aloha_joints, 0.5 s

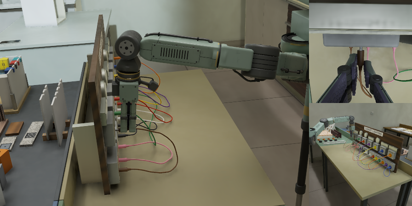R joints -54 110 89 65 -106 -93 -14, 834 204 184, 11 0 -99, 1 -100 0, 11. Torso joints 619. Base. Camera 813 1271 723, -5 -91 -41, -99 9 -7
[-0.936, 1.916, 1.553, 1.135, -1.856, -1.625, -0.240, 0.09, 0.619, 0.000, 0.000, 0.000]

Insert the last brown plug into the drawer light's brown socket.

[-0.906, 1.908, 1.556, 1.092, -1.841, -1.621, -0.231, 0.00, 0.619, 0.000, 0.000, 0.000]
